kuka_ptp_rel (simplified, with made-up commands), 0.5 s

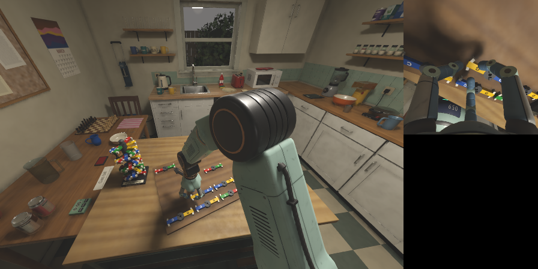R joints -8 22 118 -2 35 100, 416 54 951, 0 -1 -100, 0 -100 1, 33, tips 0 -25 147, 21 12 146, -21 12 146. Torso joints 303. Base. Head -25 35. Camera 50 172 1573, 75 -35 -57, -42 -91 0

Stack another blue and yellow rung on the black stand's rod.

PTP_REL {A1 0.21, A2 1.55, A3 -0.16, A4 -0.02, A5 -1.40, A6 -0.17}
GRIP(32.9)
